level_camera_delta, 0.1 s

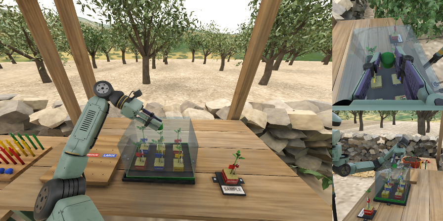R -40 263 401, 85 51 -14, -17 0 -99, 30. Base. Camera 478, 0 46 89, 100 0 0

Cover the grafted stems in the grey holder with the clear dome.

R501499500500500501470 B500500500
